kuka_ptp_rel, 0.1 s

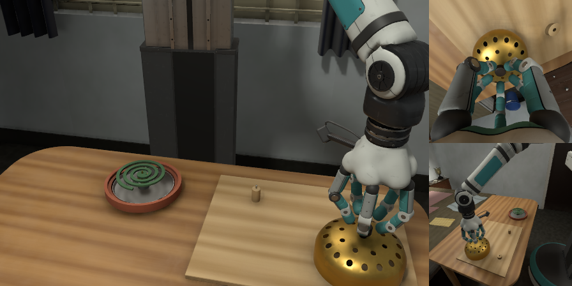R joints -36 83 45 0 52 -52, 627 409 110, 0 0 -100, 4 100 0, 34, tips 0 -25 147, 24 -8 147, 15 20 147, -15 20 147, -23 -8 147. Torso joints 870. Camera 1182 229 570, -85 -10 -51, -12 99 -1

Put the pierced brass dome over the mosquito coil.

PTP_REL {A1 -0.03, A2 0.77, A3 -0.70, A4 0.00, A5 -0.08, A6 0.03}
GRIP(34.4)
